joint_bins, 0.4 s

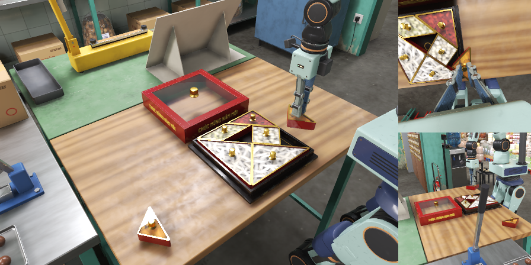R joints -11 16 6 142 -5 22 9, 314 84 131, 1 -1 -100, 23 -97 1, 15. Torso joints 410. Camera -163 701 656, 66 -39 -64, -52 -85 -2

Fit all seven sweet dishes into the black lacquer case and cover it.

106 130 131 133 120 121 145 0 128
